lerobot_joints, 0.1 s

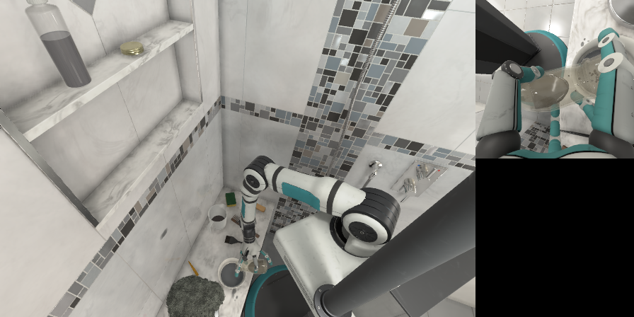R joints -27 99 83 37 32 -6, 260 192 143, -53 9 -84, 84 -6 -54, 67, tips 0 -41 146, 97 -30 141, 22 32 146, -25 36 146, -89 -29 145. Torso joints 865. Camera -66 466 1400, 61 -30 -74, -41 -91 3
{"j1.pos": -26.8, "j2.pos": 98.7, "j3.pos": 82.5, "j4.pos": 37.4, "j5.pos": 31.8, "j6.pos": -6.0, "grip.pos": 42, "thumb_x.pos": 0.0, "thumb_y.pos": -41.4, "thumb_z.pos": 146.0, "index_x.pos": 96.7, "index_y.pos": -30.4, "index_z.pos": 141.2, "middle_x.pos": 21.9, "middle_y.pos": 32.0, "middle_z.pos": 145.5, "ring_x.pos": -25.0, "ring_y.pos": 36.1, "ring_z.pos": 146.2, "little_x.pos": -89.4, "little_y.pos": -29.3, "little_z.pos": 144.5, "t1.pos": 865.4}

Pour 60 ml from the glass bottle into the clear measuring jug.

{"j1.pos": -28.2, "j2.pos": 100.0, "j3.pos": 79.5, "j4.pos": 31.8, "j5.pos": 34.0, "j6.pos": 2.3, "grip.pos": 33, "thumb_x.pos": -1.0, "thumb_y.pos": -15.1, "thumb_z.pos": 135.0, "index_x.pos": 90.2, "index_y.pos": -29.3, "index_z.pos": 144.8, "middle_x.pos": 20.0, "middle_y.pos": 19.0, "middle_z.pos": 141.6, "ring_x.pos": -12.7, "ring_y.pos": 6.2, "ring_z.pos": 133.2, "little_x.pos": -89.5, "little_y.pos": -29.4, "little_z.pos": 144.4, "t1.pos": 865.4}
